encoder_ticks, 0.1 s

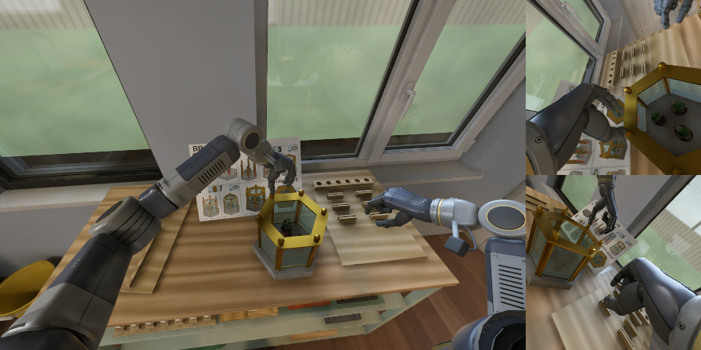R joints 91 42 -53 106 85 -85 -41, 423 -350 202, 28 21 -94, 76 54 35, 13, tips 15 27 124, 15 66 125, 7 43 74, -10 40 66, -21 40 59. L joints 2 76 -60 66 67 -73 -4, 558 -105 217, -1 1 -100, -50 86 1, 42, tips 16 -16 126, 23 -74 125, 6 -73 125, -10 -40 66, -21 -40 60. Torso joints 579. Base. Camera 118 -10 649, 75 -7 -66, -9 -100 0
3088,2531,1440,3253,3019,1075,1582,13,15,27,124,15,66,125,7,43,74,-10,40,66,-21,40,59,2076,2911,1361,2800,2805,1212,1997,42,16,-16,126,23,-74,125,6,-73,125,-10,-40,66,-21,-40,60,579,0,0,2048

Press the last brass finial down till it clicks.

3090,2530,1440,3255,3019,1074,1581,13,15,27,124,15,66,125,7,43,74,-10,40,65,-21,40,59,2079,2913,1366,2807,2805,1213,2000,42,16,-17,125,24,-73,125,6,-73,125,-11,-40,66,-21,-40,60,580,0,0,2048
